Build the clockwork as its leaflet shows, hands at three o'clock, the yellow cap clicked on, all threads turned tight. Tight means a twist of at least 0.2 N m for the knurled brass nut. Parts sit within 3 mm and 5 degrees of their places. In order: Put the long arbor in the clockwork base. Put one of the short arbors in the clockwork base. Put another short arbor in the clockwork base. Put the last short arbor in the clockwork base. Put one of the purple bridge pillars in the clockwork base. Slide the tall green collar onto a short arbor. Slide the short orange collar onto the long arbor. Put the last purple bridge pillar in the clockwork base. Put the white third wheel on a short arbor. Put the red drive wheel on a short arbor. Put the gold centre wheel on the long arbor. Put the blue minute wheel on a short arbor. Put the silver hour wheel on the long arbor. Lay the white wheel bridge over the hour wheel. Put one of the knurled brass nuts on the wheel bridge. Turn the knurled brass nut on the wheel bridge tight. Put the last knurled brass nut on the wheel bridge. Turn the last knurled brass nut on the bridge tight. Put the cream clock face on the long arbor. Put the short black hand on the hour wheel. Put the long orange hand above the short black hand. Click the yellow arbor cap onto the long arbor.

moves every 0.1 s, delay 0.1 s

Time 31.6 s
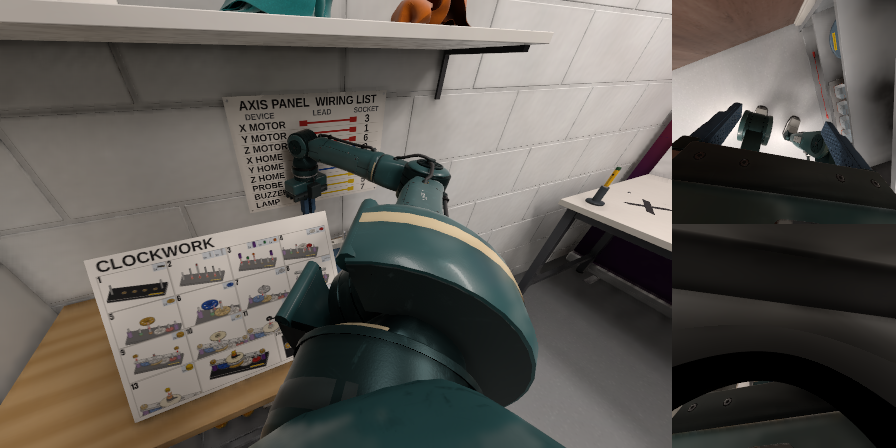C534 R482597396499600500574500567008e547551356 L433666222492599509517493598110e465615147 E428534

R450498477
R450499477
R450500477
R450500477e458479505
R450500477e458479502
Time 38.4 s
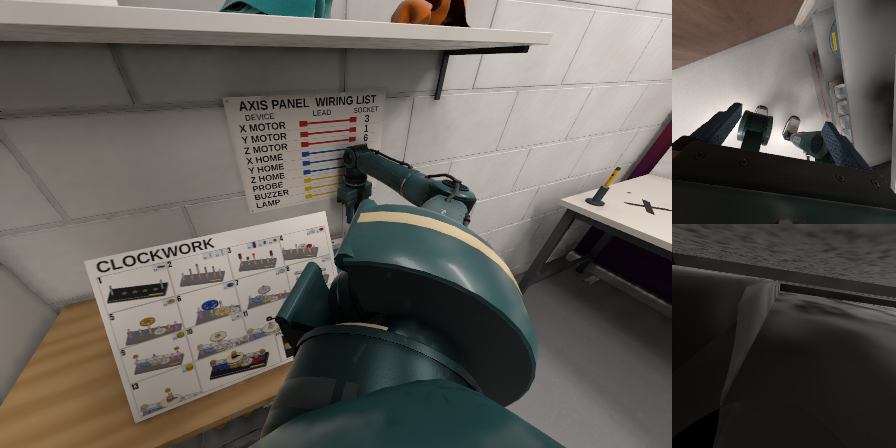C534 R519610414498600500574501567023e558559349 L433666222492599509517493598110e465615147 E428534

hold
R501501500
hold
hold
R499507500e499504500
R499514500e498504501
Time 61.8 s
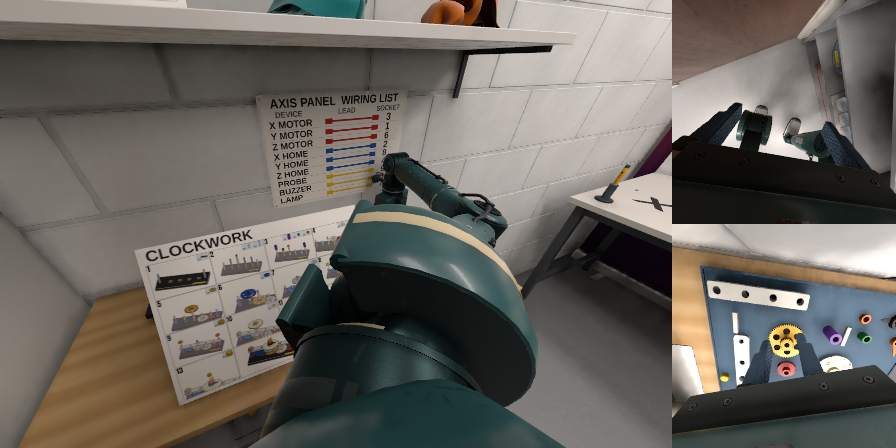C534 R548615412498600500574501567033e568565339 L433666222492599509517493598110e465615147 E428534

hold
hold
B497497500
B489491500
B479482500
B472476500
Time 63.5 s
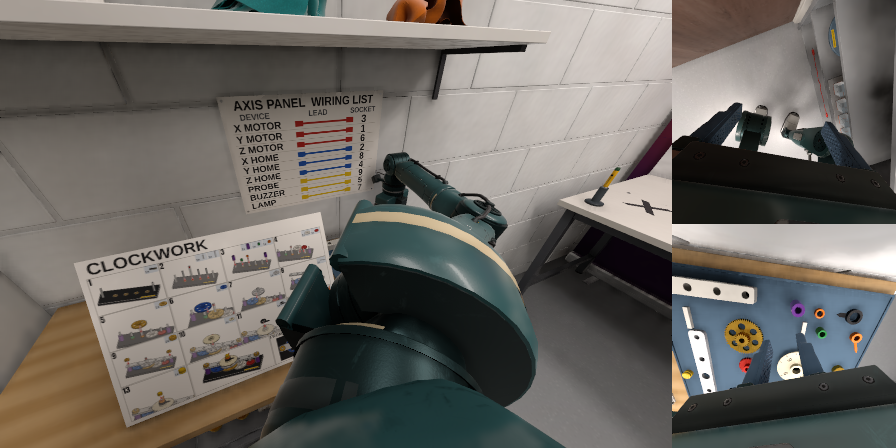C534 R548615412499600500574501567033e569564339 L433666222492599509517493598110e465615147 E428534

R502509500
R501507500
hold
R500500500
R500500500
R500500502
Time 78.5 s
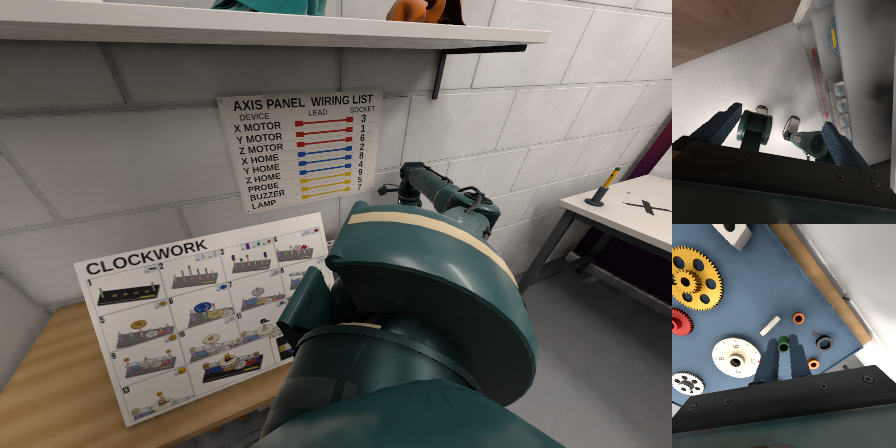C534 R562624417499600501517499599015e567561342 L433666222492599509517493598110e465615147 E428534

R451486482499508500500e504504495
R449486482499508500500
R450486482500508500500
R449486481500508501500
R450486481499508501500
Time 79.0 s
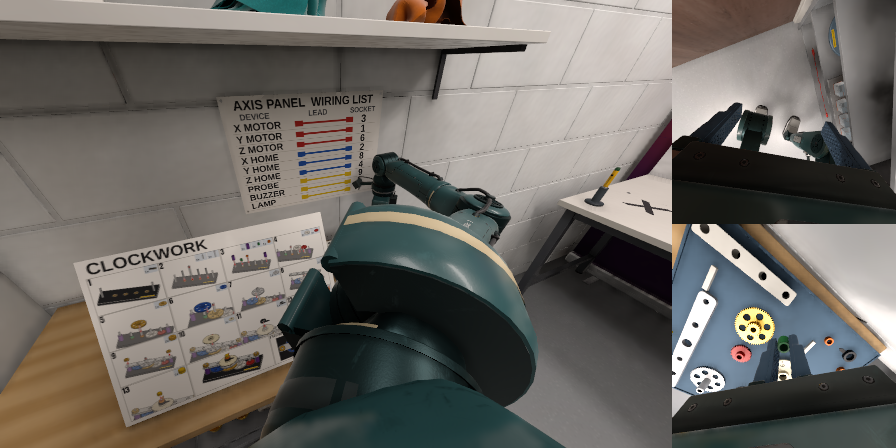C534 R537614409500600501531499595015e569562340 L433666222492599509517493598110e465615147 E428534

R449485482499508501500e489498510
R449485482499508500500e486498512
R449485482500508500500e484498513
R450486482500508500500
R449485482500508501500
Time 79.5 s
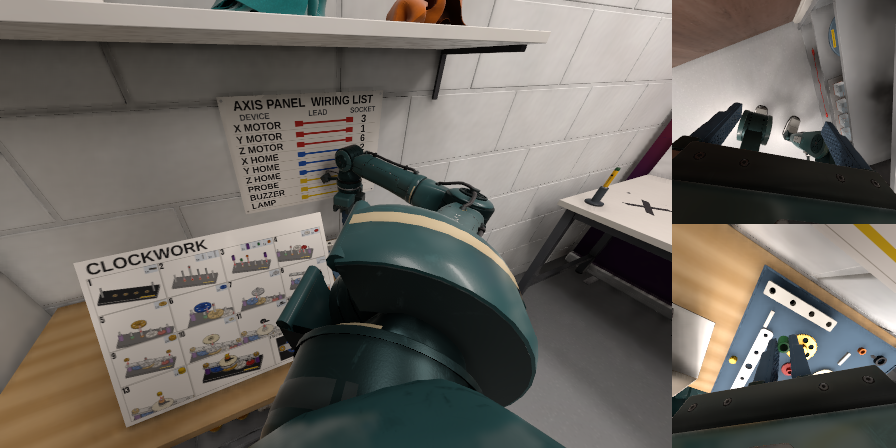C534 R511606399500600501545500589015e563561345 L433666222492599509517493598110e465615147 E428534

R450486481499508501500
R450486481499508501500
R450488482500508500500
R449489482500508500500
R449492481500508500500
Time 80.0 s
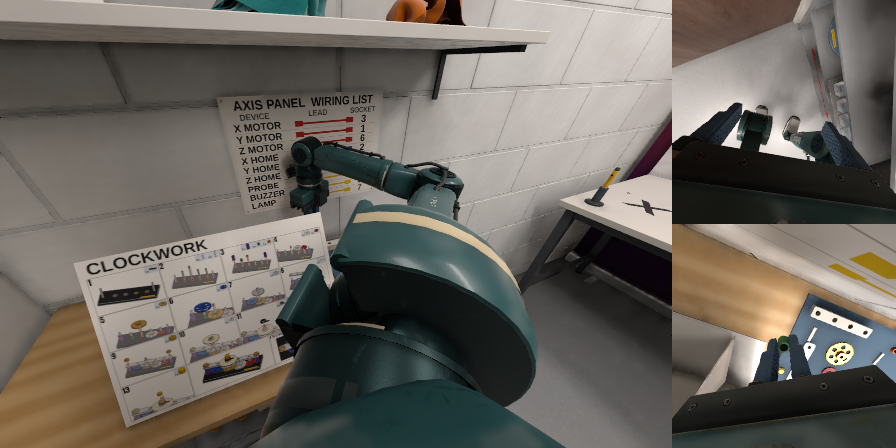C534 R485599390499600500557500582015e551553354 L433666222492599509517493598110e465615147 E428534

R449494482500508501500
R449497482500508501500
R448500481499508501500
R448502481500508500500e455478506
R448503481500508500500e453478503
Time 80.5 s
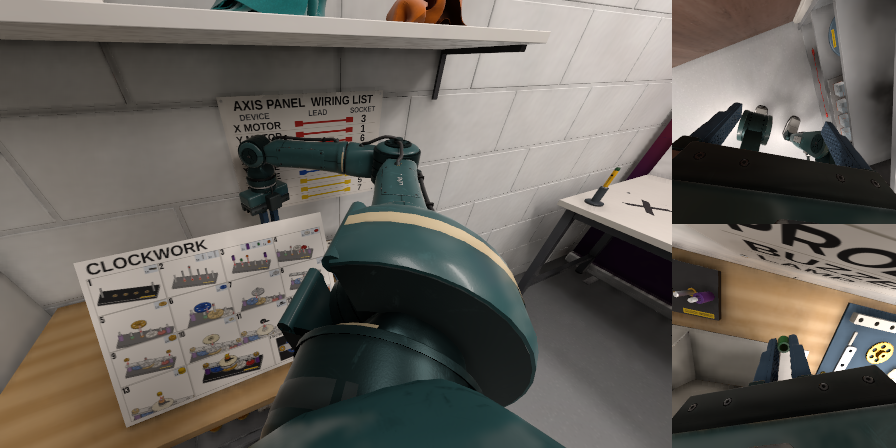C534 R458596380499600500568500573015e531542361 L433666222492599509517493598110e465615147 E428534

R448503482500508501500
R449505481500508501500
R449505481500507501500
R448505481500507500500
R449505482500508501500e448494486
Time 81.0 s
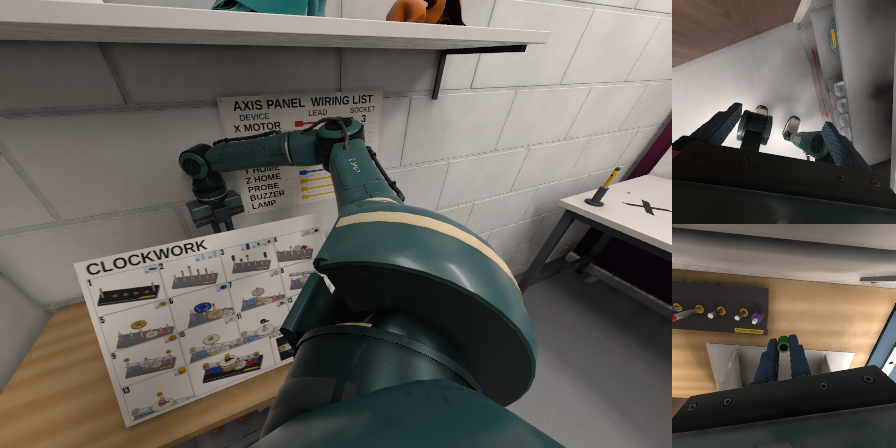C534 R434598371499600500577501563015e505534360 L433666222492599509517493598110e465615147 E428534

R449506481500508501500
R454505483500507501500
R460505486500506500500
R470503490501505500500
R480502493
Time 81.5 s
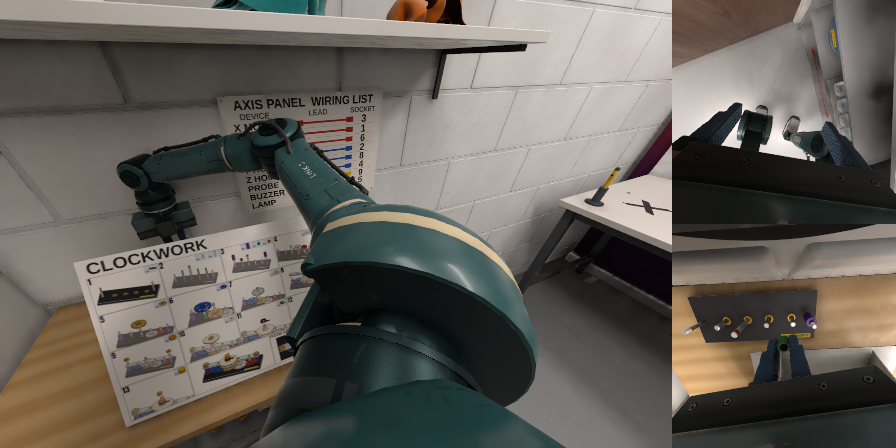C534 R408601361499600499585501552015e480533351 L433666222492599509517493598110e465615147 E428534

R491501496500501501500
R497500499
hold
hold
hold
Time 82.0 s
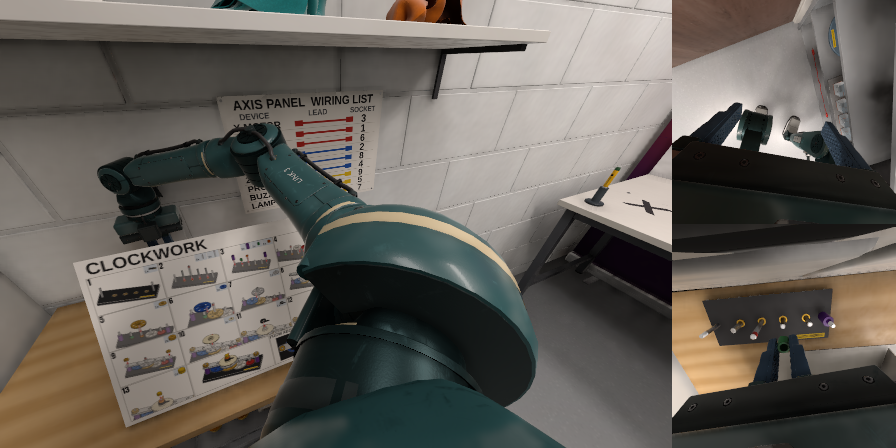C534 R401601359499600499587501549015e475534348 L433666222492599509517493598110e465615147 E428534

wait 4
B503502500
B510509500
B521518500
B529525499
B534528499
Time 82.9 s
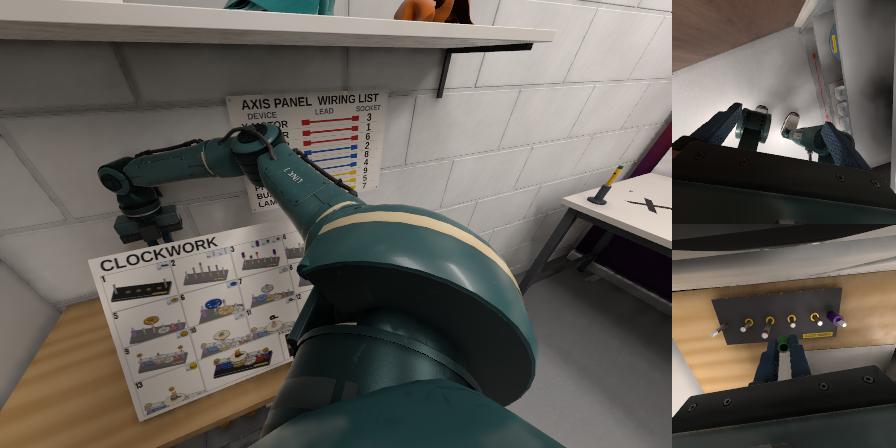C534 R401601359498600499587502549015e476534349 L433666222492599509517493598110e466615148 E428534

R500500501 B533528499
B528523500
B518515500
B507506500
hold
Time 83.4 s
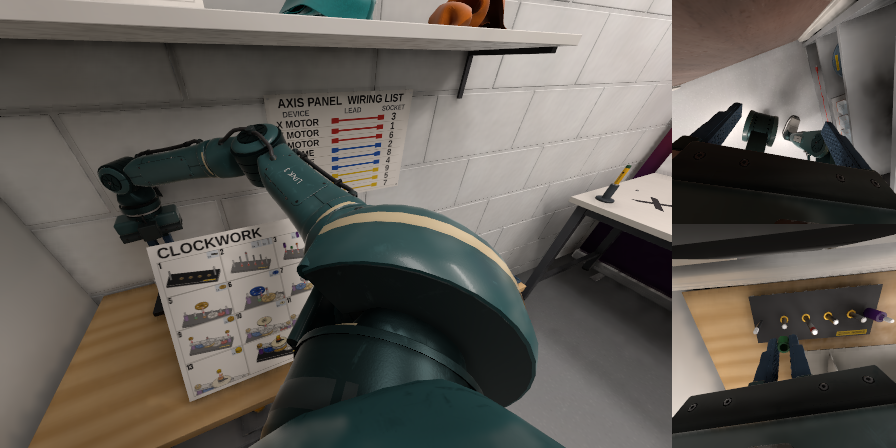C534 R401601359499600500587501549015e476534349 L433666222492599509517493598110e466615147 E428534

hold
hold
R499500499
hold
hold
hold
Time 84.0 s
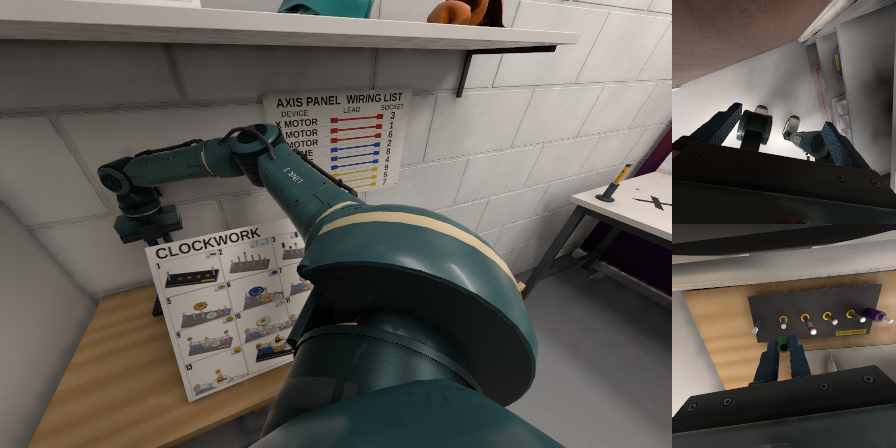C534 R401601359499600499587501549015e475534348 L433666222492599509517493598110e465615147 E428534

R500509500
R500519500
R500527499
R499527499
R499522499
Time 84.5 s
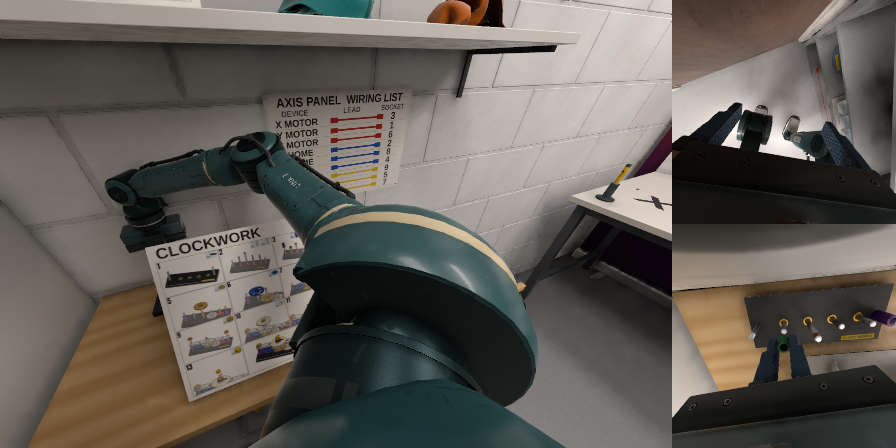C534 R401609358499600499587501549015e474537348 L433666222492599509517493598110e465615147 E428534

R500515500501501500500
R500508500
R500503500500500500500
hold
hold
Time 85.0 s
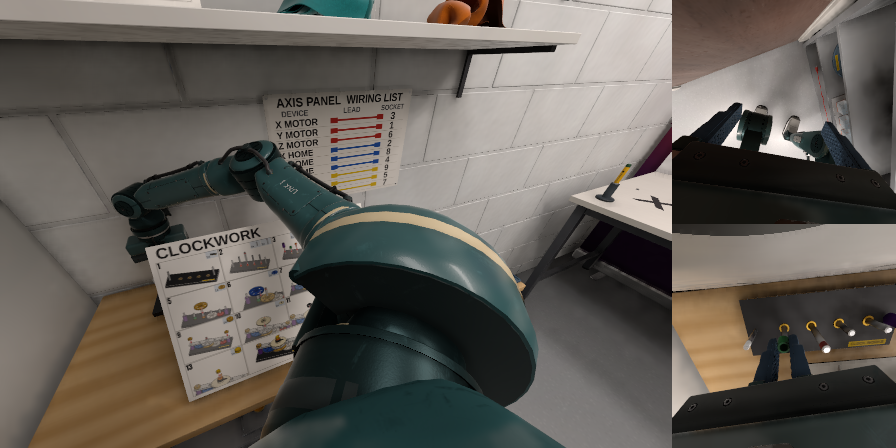C534 R400615358499600500587501549015e473541348 L433666222492599509517493598110e465615147 E428534

hold
Re499493498
Re496488496
Re495487495
Re496488495
Re496489495
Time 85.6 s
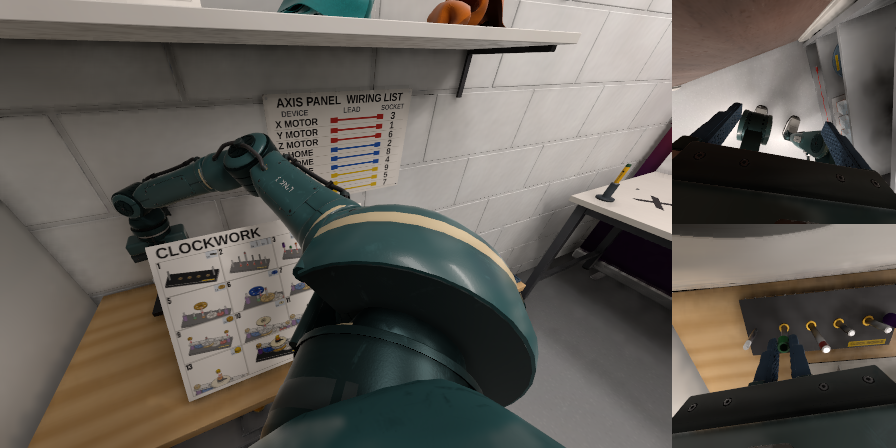C534 R400615358499600500587501549015e472537346 L433666222492599509517493598110e465615147 E428534

hold
hold
hold
R501502500
R502504499
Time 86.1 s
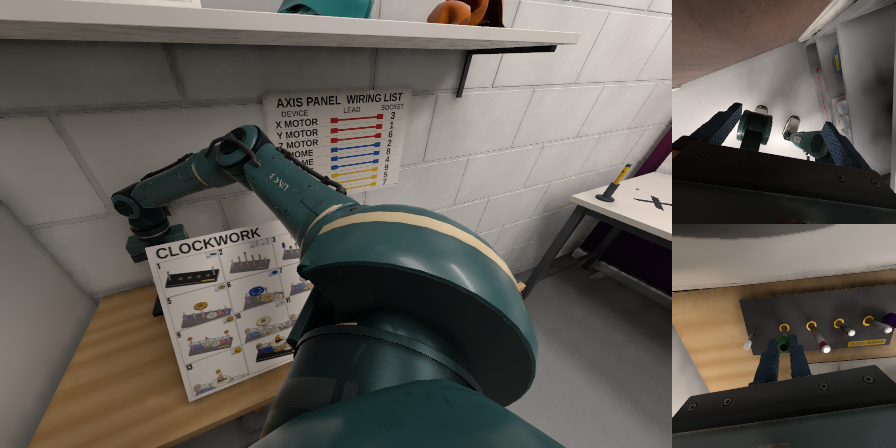C534 R400615358499600500587501549015e470534345 L433666222492599509517493598110e465615147 E428534

R502507499e501505502
R501509500e501511503
R500514500e499515502
R500518500e498516501
R500521500e498516500
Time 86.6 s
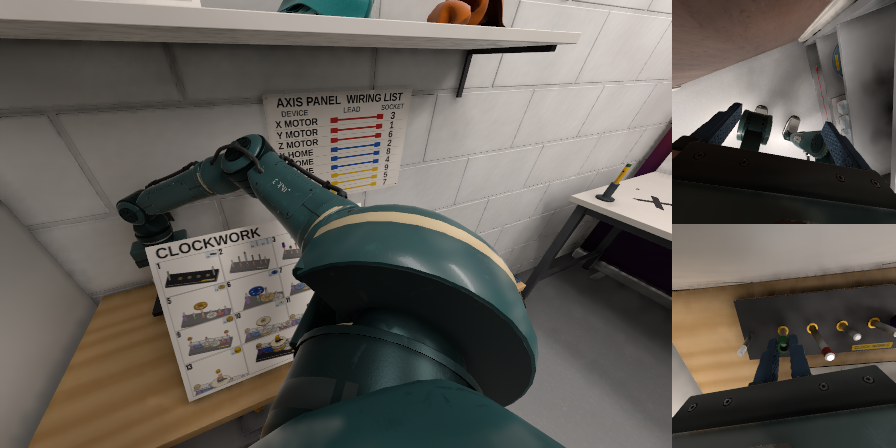C534 R401620358499600500587501549015e471538346 L433666222492599509517493598110e465615147 E428534

R500521500
R500516500
R500509500
R500503500
hold
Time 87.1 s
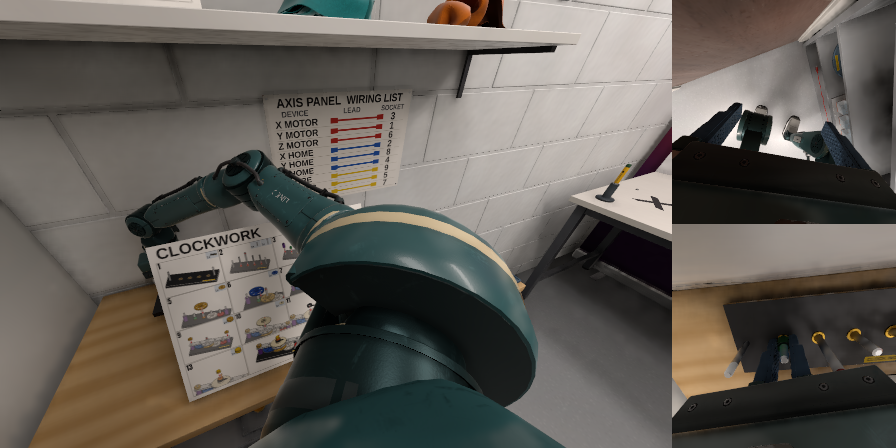C534 R401627358499600500587501549015e470544346 L433666222492599509517493598110e465615147 E428534

R500502500
hold
R500502500500500500511
hold
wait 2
R500497500
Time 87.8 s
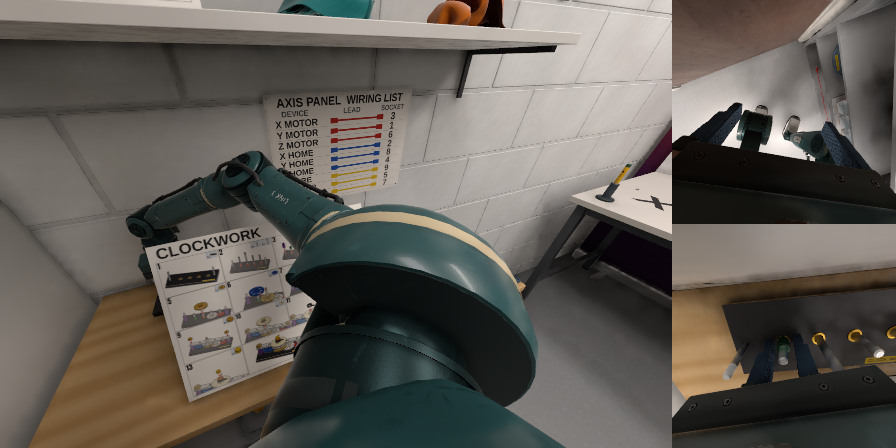C534 R401628358499600500587501549026e470545345 L433666222492599509517493598110e465615147 E428534

R500486500
R500473500e507491506
R499461499e510485506
R501457500500500500504e509480505
R503456502
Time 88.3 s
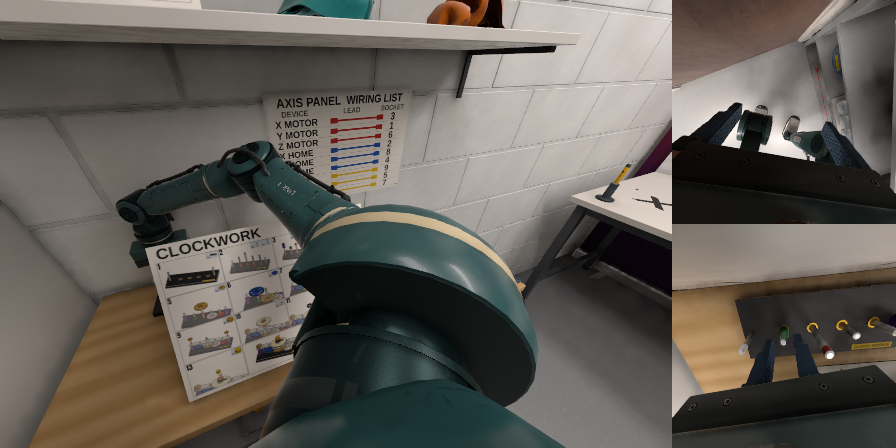C534 R401618358499600500587501549026e472541347 L433666222492599509517493598110e465615147 E428534

R510459504500501499500
R523471510
R537482516500501500500
R547492521500501500500
R551494522500501500500e550496519
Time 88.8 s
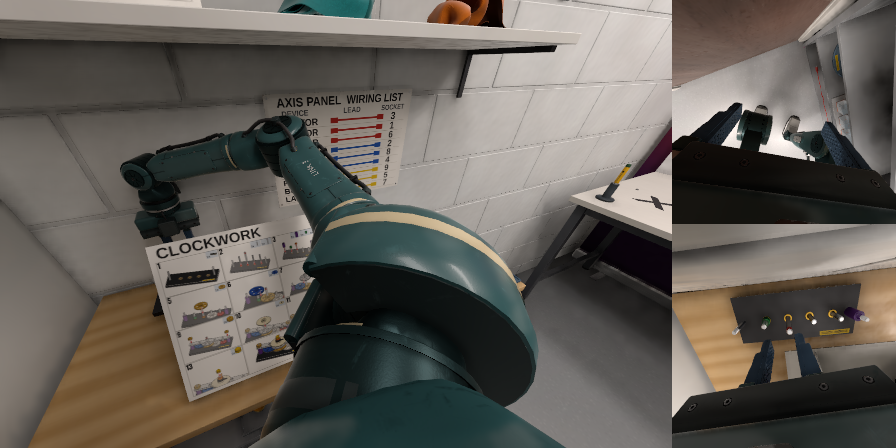C534 R412600363499600500588501548030e484532353 L433666222492599509517493598110e465615147 E428534

R552496522
R551497521499501499500
R552498522499502499500e549516510
R552497523e552516506
R552497523500502500500
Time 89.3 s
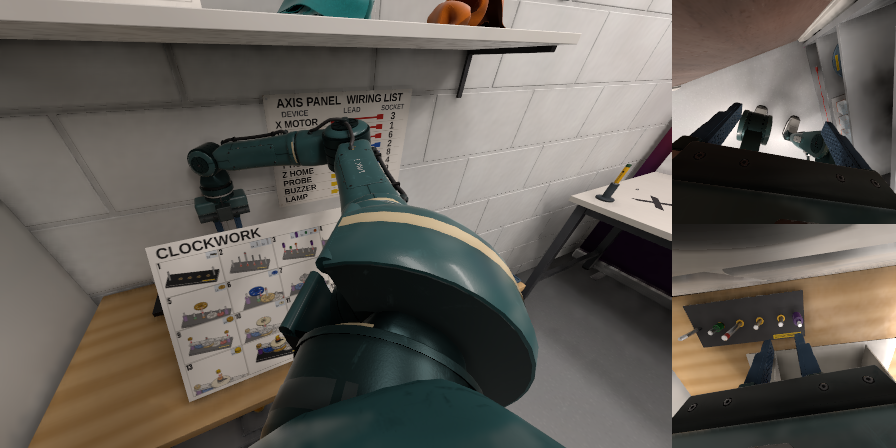C534 R439598375499600500589501546030e511534361 L433666222492599509517493598110e465615147 E428534

R551496522
R551497522500501499500
R551497522500501499500
R551498522
R552498523500501499500
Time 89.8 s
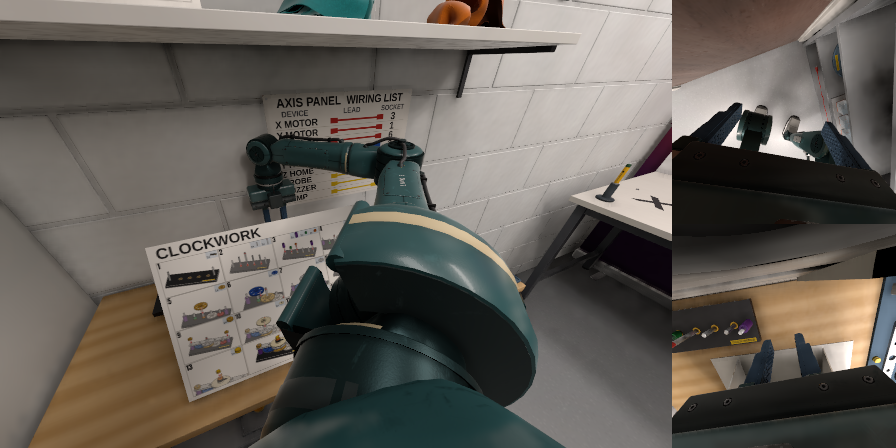C534 R466597386499600500590501544030e535544360 L433666222492599509517493598110e465615147 E428534

R552498523500502499500
R552499522e528522487
R552502522500501500500e525520487
R550507522500501500500e522516487
R551512522e521511487
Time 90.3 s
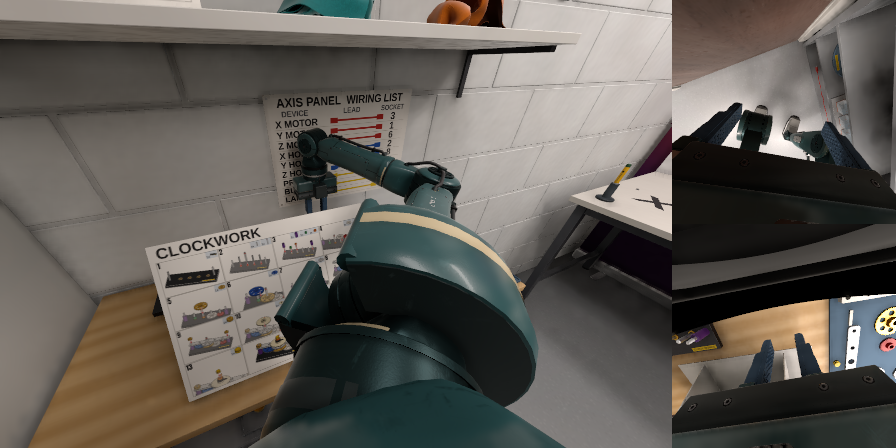C534 R493597398499600500591501542030e552554353 L433666222492599509517493598110e465615147 E428534

R549515521500502499500e518511487
R549519521e516509488
R548520521e513509489
R547522520501501500500
R547523520
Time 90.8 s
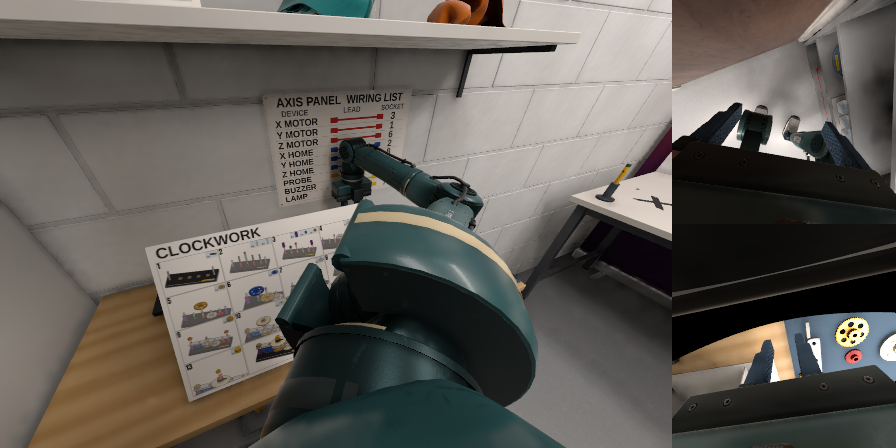C534 R516604408499600500592501540030e560559347 L433666222492599509517493598110e465615147 E428534

R546524520500502500500
R546523520
R542521518
R537518516501501499500
R527513513
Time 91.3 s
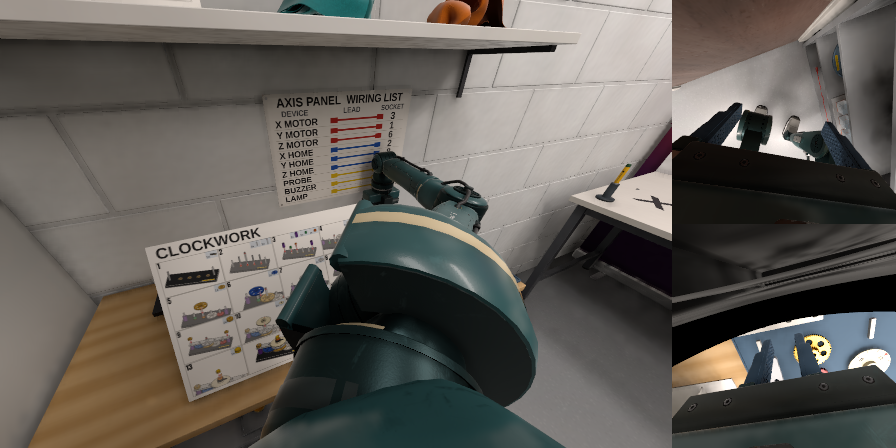C534 R542618418498600499593502538030e562560346 L433666222492599509517493598110e465615147 E428534

R518509509
R508505504
hold
hold
hold
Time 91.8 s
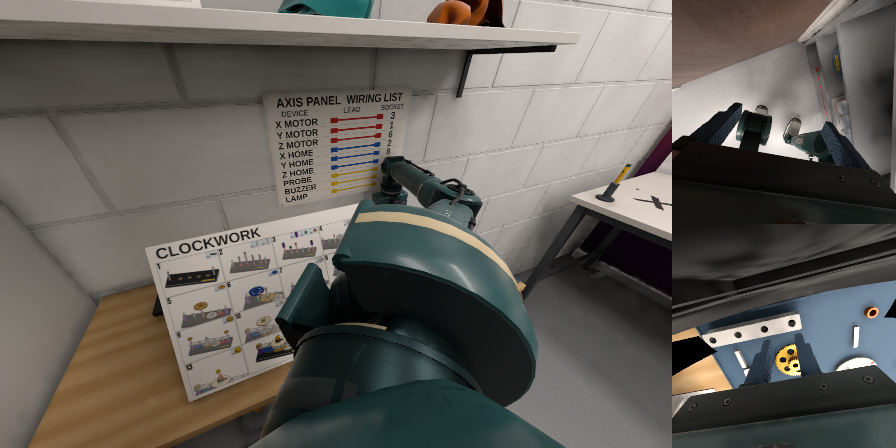C534 R549621421499600500593501537030e560560347 L433666222492599509517493598110e465615147 E428534

B499499500
B494495500
B485488500
B475480501
R502501501 B466473501
B461469501
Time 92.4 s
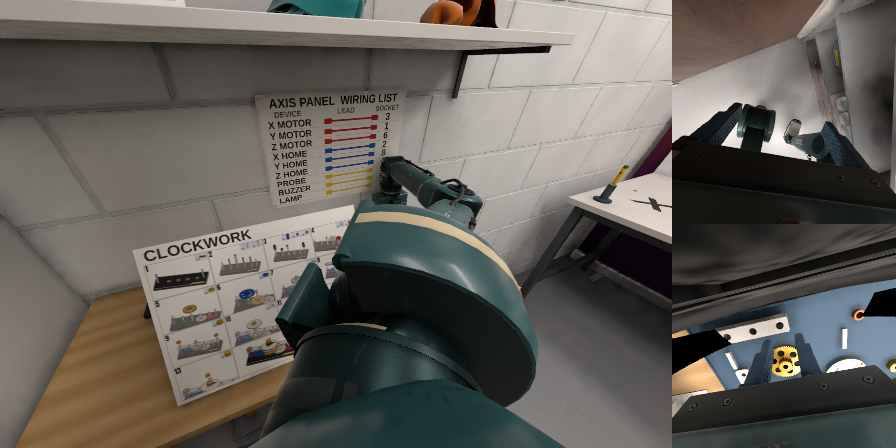C534 R549621421500600500593500537030e561560347 L433666222492599509517493598110e465615147 E428534

B460468501
B462470501
B469475501
B478482501
B488490501
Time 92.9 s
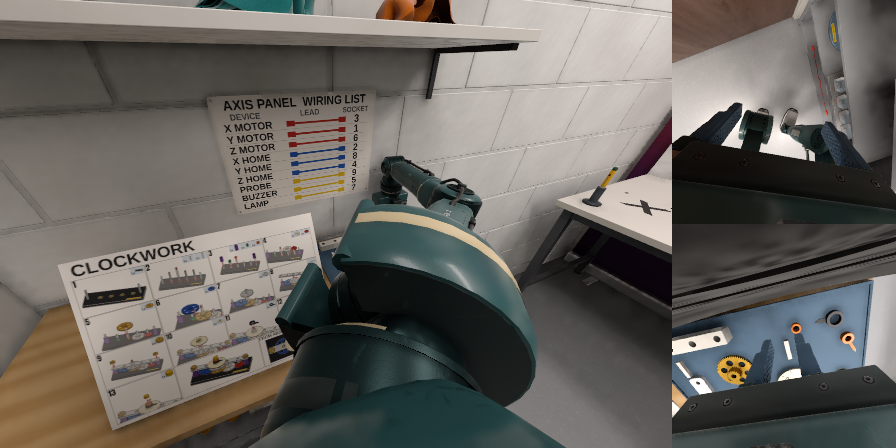C534 R549621421499600500593501537030e560560347 L433666222492599509517493598110e464615147 E428534

hold
hold
hold
hold
hold
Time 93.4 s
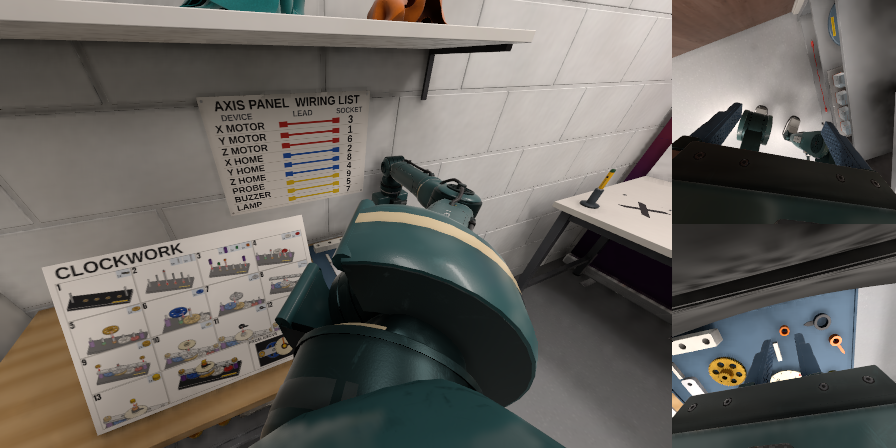C534 R549621422499600500593501537030e561560347 L433666222492599509517493598110e465615147 E428534

hold
R500501500
R501508500
R501515500500501500500
R501512500
hold
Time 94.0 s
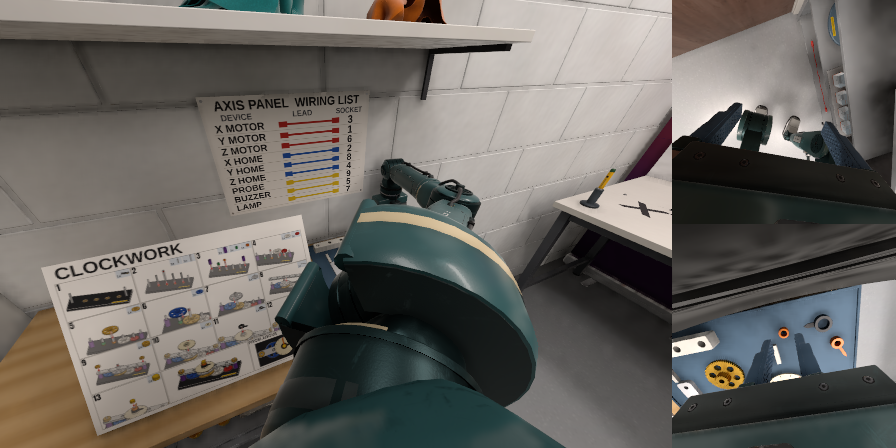C534 R549624421499600500593501537030e560561347 L433666222492599509517493598110e465615147 E428534

hold
R500508500
R500515500
R500518501500500501500
R499515500
